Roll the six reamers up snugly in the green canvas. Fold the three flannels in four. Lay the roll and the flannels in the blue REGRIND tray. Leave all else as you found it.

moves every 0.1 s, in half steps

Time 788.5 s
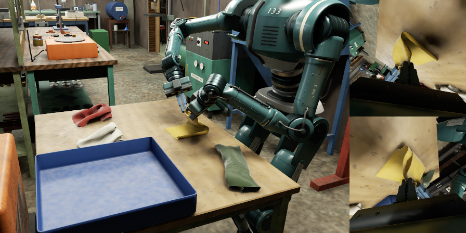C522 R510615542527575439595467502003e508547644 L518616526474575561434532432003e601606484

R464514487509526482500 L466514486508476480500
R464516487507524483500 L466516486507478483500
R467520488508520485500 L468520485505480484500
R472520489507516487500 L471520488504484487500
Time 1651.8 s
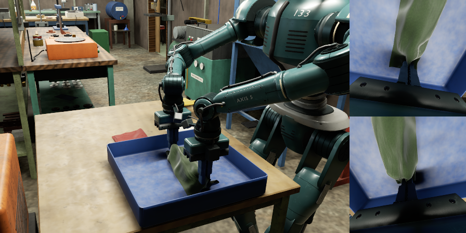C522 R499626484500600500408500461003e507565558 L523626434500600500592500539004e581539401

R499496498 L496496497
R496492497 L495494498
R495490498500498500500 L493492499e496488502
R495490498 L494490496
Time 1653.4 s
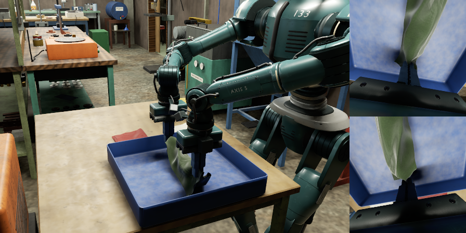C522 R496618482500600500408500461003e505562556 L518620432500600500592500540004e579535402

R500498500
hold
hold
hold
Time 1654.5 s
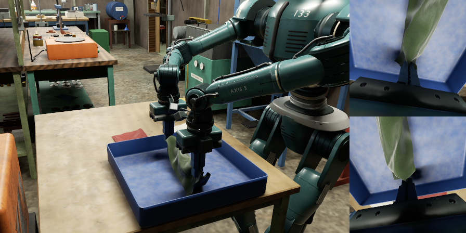C522 R496618482500600500408500461003e505561556 L518620432500600500592500540004e579535402

R498490501 L498500501500502500500
R499490498
R499490498503500501500 L500500500
R500488500 L499502498
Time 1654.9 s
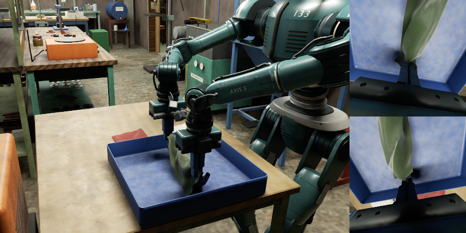C522 R495615482500600500408500461003e505560555 L517620432500600500592500539004e578536402

R498490501500500500500
R498490501
R498490501
L500500500
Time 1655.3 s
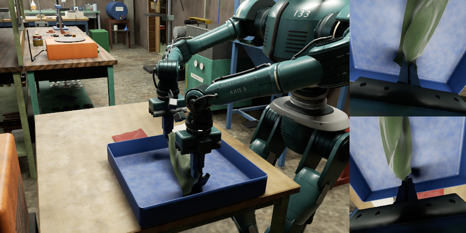C522 R495614482500600500408500460003e505560555 L517620432500600500592500539004e578536402

hold
R500498500
hold
hold
hold
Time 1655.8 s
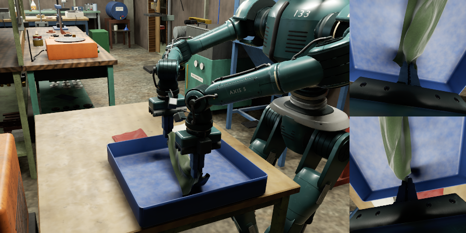C522 R495613482500600500408500461003e504560555 L517621432500600500592500539004e578536402

hold
hold
hold
hold
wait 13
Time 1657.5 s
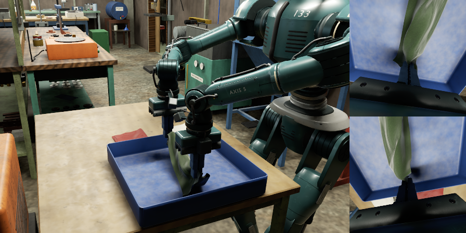C522 R495613482500600500408500461003e504560555 L517621432500600500592500539004e578536402

hold
hold
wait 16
R498498501
R497498499 L497498499
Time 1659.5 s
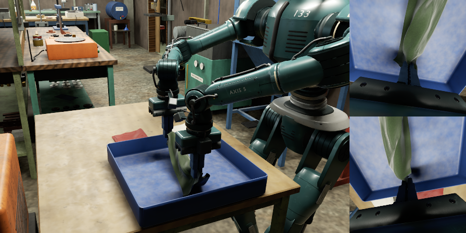C522 R495613482500600500408500460003e504560555 L517621432500600500592500539004e578536402

R494498496 L495498498
R491498496 L489500496
R487498496 L487500496
R483498493 L486500494502500499500
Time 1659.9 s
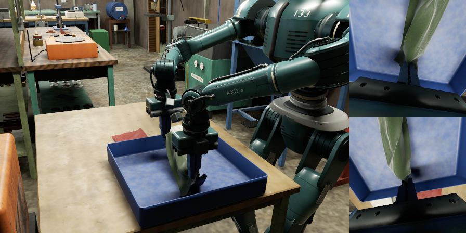C522 R493613481500600501408500460003e505559554 L515621431500600500592500539004e577536403

R483496493 L486498494
R483498493 L483498493
R481498494 L481498494
R483498493 L483498493
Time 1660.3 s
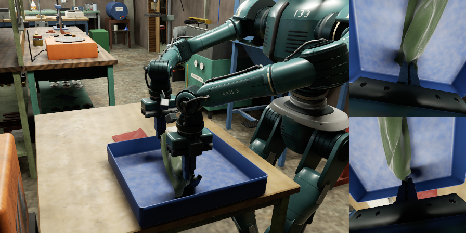C522 R489613479500600501408500461003e505558552 L511621430500600501592499539004e575537405

R483498493 L485500492
R483498493e500488491 L484500495
R483498493 L484498495
R483498493 L484498495
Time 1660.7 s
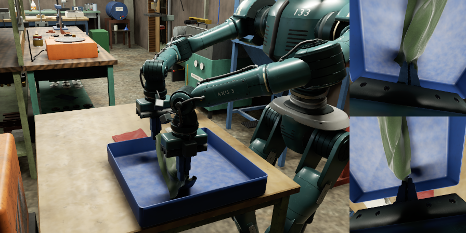C522 R485613477500600501408500460003e505557549 L508621428500600501592499539004e574538407

R486498494 L486500494
R488498495 L488498495
R492498497 L494498496
L496498497
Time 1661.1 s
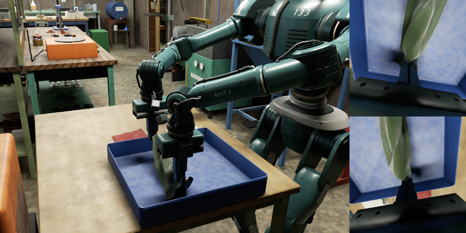C522 R483613476500600500408500460003e505556548 L506621427500600501592500539004e572539409

hold
hold
hold
hold
hold
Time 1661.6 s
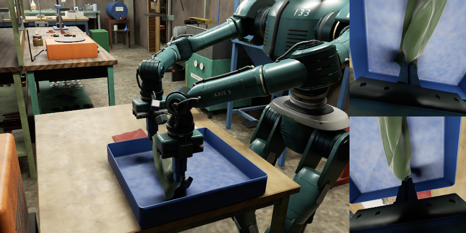C522 R483613476500600500408500460003e505556548 L505621427500600501592500539004e572539409

hold
hold
R501498502 L503498501
R506498504 L508498503
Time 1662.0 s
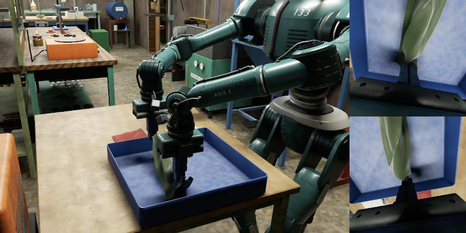C522 R483613476500600500408500461003e505556548 L506621428500600501592500539004e572539409

R512498505500502500500 L511498504
R513498507 L513498503
R513498507 L513498504
R514500506 L514498506
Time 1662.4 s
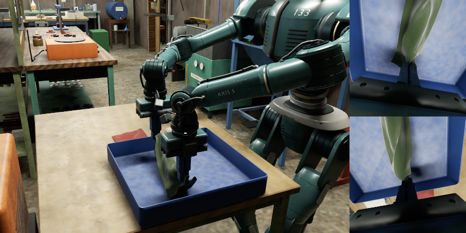C522 R486613478500600500408500461003e505557550 L508620429500600500592500539004e574538407

R514500506 L514498506
R514498506 L513498504
R513498507 L513498504
R514500506499500498500 L514498506
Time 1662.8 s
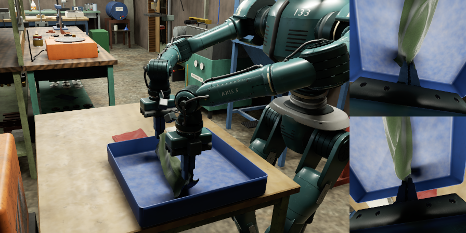C522 R489613479500600500408500461003e505558552 L511620430500600500592500539004e575538405

R514502506 L513500504e503490496
R514502506 L513500504e501490497
R514502506 L513500504e503494496
R514502506 L513502504e505500493
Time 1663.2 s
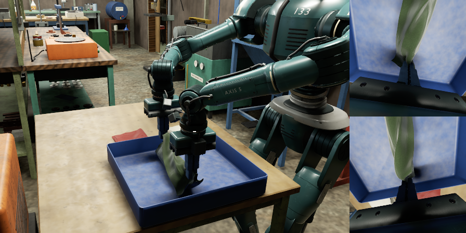C522 R492614480500600500408500461003e505558554 L514620431500600500592500539004e576536404

R514500506e497504508 L513500504498498501500
R514500506500500500500 L513500504
R513498504 L512498505
R516506505 L514504506
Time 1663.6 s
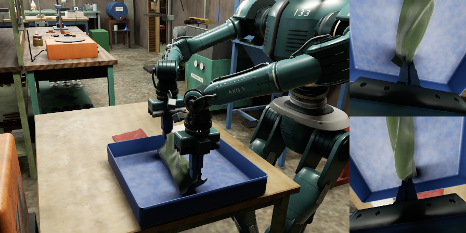C522 R495614481500600500408500461003e504559555 L517621432500600500592500540004e577535403

R514502506 L512500505
R514502506 L513500504
R513502507 L513500504
R513502507 L511502504
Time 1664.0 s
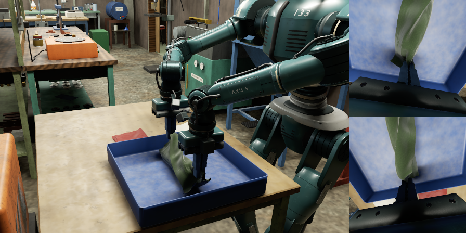C522 R498615483500600500408500461003e505560557 L519621433500600500592500540004e579535402

R512502505 L509502504
R508500503 L508500503
R505500502
L502498499
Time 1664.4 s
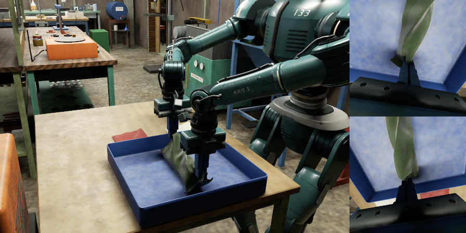C522 R499615483500600500408500461003e505560558 L520621434500600500592500540004e579535401

hold
hold
L500500500
hold
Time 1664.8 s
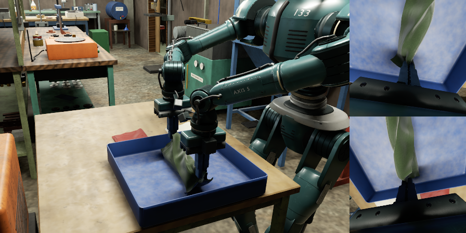C522 R499615483500600500408500461003e505561558 L520621434500600500592500540004e579535401

hold
hold
hold
hold
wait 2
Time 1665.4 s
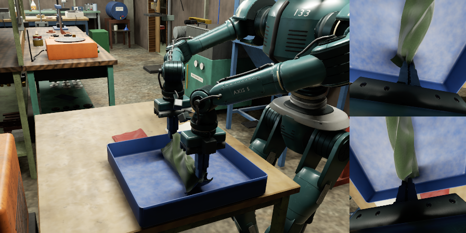C522 R499615483500600500408500461003e505560558 L520621434500600500592500540004e579535402

hold
hold
hold
hold
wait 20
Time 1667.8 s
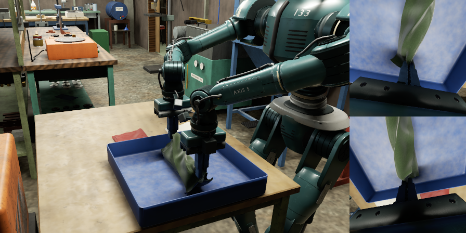C522 R499615483500600500408500461003e505560558 L520621434500600500592500540004e579535402

hold
hold
hold
hold
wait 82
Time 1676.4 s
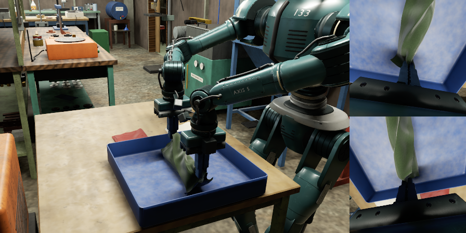C522 R499615483500600500408500461003e505560558 L520621434500600500592500540004e579535402

hold
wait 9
R503500501 L503500501
R508502503 L505500502
R512504505 L507502501
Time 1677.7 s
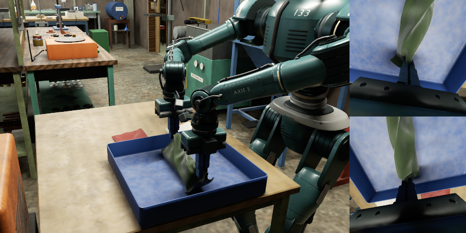C522 R500615484500600500408500461003e505561558 L521622434500600500592500540004e580535401

R513504507 L507502501
R514504506 L508502503
R514506506 L509502504500502500500
R514506506 L509502504
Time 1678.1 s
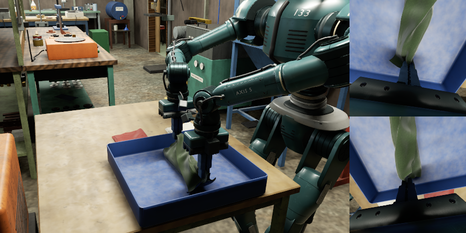C522 R503616485500600500408500461003e505562559 L522622435500600500592500539004e580535401

R514506506 L508502503
R513506504 L508502503
R513506504 L508502503
R514504506 L508502503
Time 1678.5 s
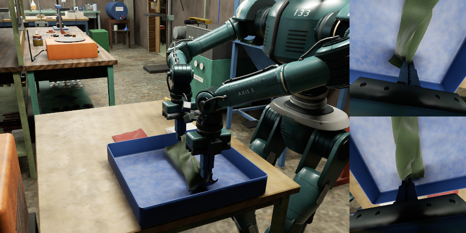C522 R506618486500600500408500461003e506563560 L524623435500600500592500539004e581535400

R513506507 L508502503
R513508507 L508504503
R512508505 L508504503
R512508505 L508504503
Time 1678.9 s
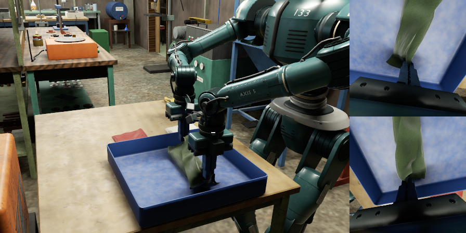C522 R508619487500600500408500461003e506564562 L526623436500600500592500539004e582535400

R512510505 L508504503
R512510505 L508504503
R512510505 L508504503
R512510505 L508506503
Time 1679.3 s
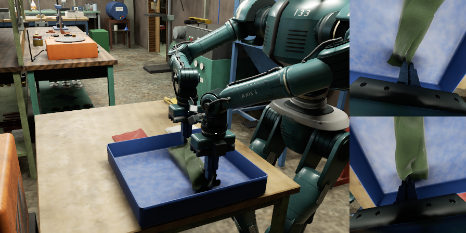C522 R511622488500600500408500461003e507565563 L528624436500600500592500539004e582536399

R512508505 L507506501
R510508506 L507504501
R506506504
hold
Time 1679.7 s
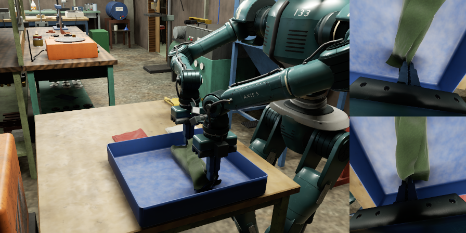C522 R512623489500600500408500461003e507566564 L529625437500600500592500539004e583536399

R502500499
hold
hold
hold
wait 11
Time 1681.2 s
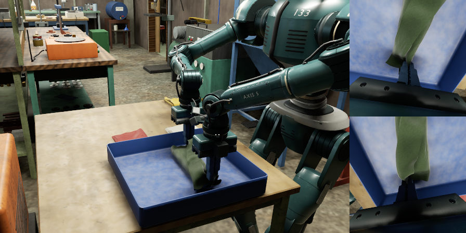C522 R512623489500600500408500461003e507566563 L529625437500600500592500539004e583536399

hold
hold
hold
hold
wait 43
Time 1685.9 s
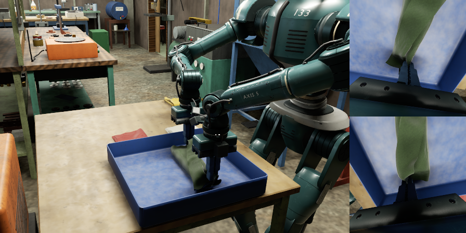C522 R512623489500600500408500461003e507566563 L529625437500600500592500539004e583536399

hold
hold
hold
hold
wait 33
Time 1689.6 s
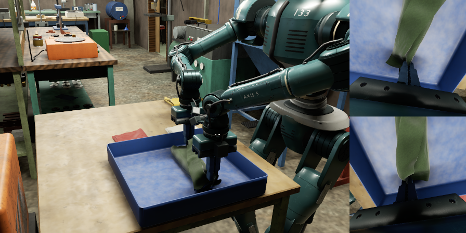C522 R512623489500600500408500461003e507566563 L529625437500600500592500539004e583536399

hold
hold
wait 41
R501500502 L503502501
R501502502
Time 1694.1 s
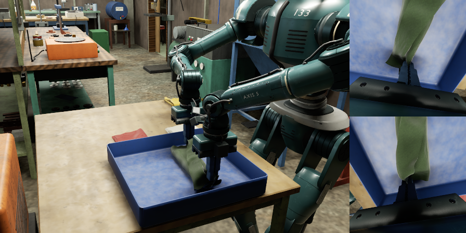C522 R512623489500600500408500461003e507566564 L529625437500600500592500539004e583536399

R504506503501498502500 L505504502
R506508504 L505504502
R508508503 L507506501
R506510504 L508506503
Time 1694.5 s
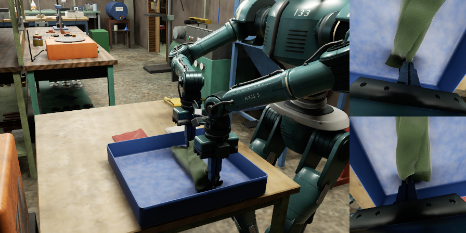C522 R513624490499600500408499461003e508567564 L530626437500600500592500539004e583537399

R507512505 L508508503
R507512505 L508508503
R507510505 L508508503
R507510505 L508508503
